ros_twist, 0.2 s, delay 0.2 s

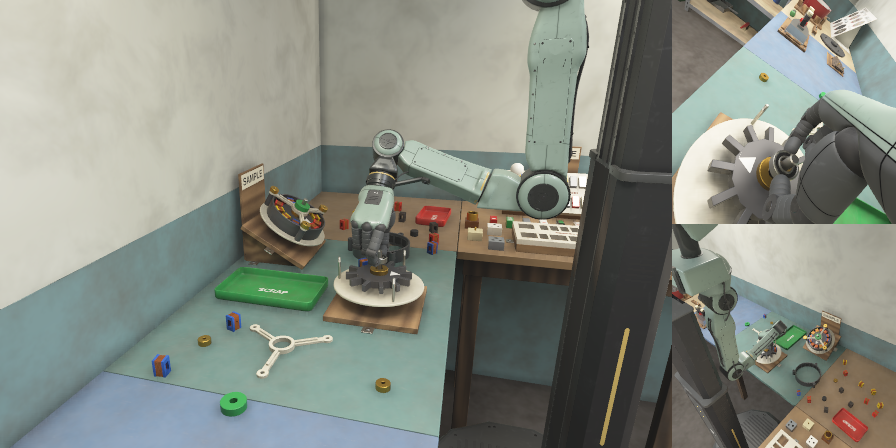R 371 98 106, 0 2 -100, 11 99 2, 16, tips 22 32 129, 24 79 130, 8 54 76, -13 51 67. Base. Camera 204 1029 512, 26 -91 -32, -96 -27 0

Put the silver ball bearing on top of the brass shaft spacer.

twist: {linear: {x: 0.001, y: 0.000, z: -0.016}, angular: {x: 0.00, y: 0.00, z: 0.00}}
gripper: {position: 0.000}
thumb: {thumb_x: 0.000, thumb_y: 0.000, thumb_z: 0.000}
index: {index_x: 0.000, index_y: 0.000, index_z: 0.000}
middle: {middle_x: 0.000, middle_y: 0.000, middle_z: 0.000}
ring: {ring_x: 0.000, ring_y: 0.000, ring_z: 0.000}
cmd_vel: {linear: {x: 0.000, y: 0.000}, angular: {z: 0.00}}
